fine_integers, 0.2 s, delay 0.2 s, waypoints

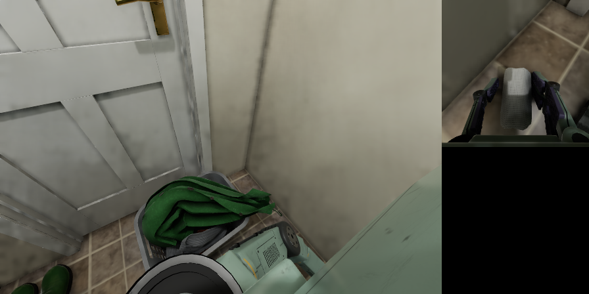R -52 -530 33, -46 -36 -81, -62 79 0, 64. Head -30 44. Camera 227 -41 1028, 62 -36 -69, -50 -87 0
-5244,-53048,3339,8286,-23993,2679,6365,-5246,7679

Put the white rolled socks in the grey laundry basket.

-5293,-53036,3262,8287,-24003,2689,3066,-5248,7674
